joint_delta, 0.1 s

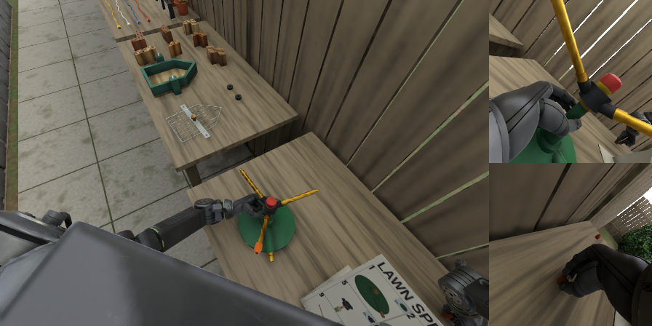R joints 38 64 -95 78 45 -67 155, 301 -523 23, 0 0 -100, -39 -92 0, 12, tips 13 25 105, 20 49 106, 6 50 106, -8 34 55, -18 33 50. L joints 4 20 -34 61 143 -52 -46, 390 38 99, -19 -98 -4, -98 20 -1, 16, tips 13 -25 104, 21 -53 105, 6 -53 105, -9 -36 47, -18 -35 43. Torso joints 912. Base. Camera 120 22 770, 52 19 -83, 33 -94 0

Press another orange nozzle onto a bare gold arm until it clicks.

R500500500500500500501488t500506498i499498498m499497498r500500499l500500499 L499501501502501500500485t503482494i498512496m499509496r500500500l500500500 B500500500
